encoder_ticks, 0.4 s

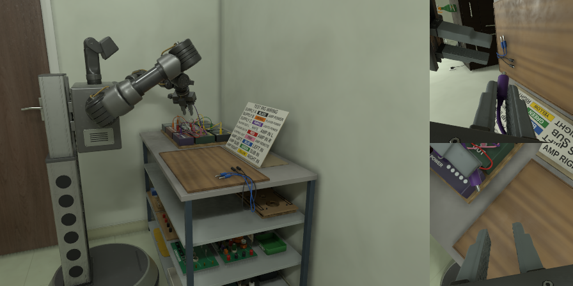R joints 124 14 -100 114 -54 5 -36, 491 27 244, 30 41 -86, 80 -60 -1, 28. L joints 109 48 -106 106 -20 36 157, 530 112 256, -2 -89 -45, 31 42 -85, 12. Torso joints 634. Base. Camera 39 -1516 501, 35 90 -26, 93 -36 0
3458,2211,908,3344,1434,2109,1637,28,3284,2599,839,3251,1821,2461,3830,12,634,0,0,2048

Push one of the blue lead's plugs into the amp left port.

3440,2328,840,3389,1388,2145,1646,25,3481,2587,767,3108,1662,2631,3697,0,634,0,0,2048
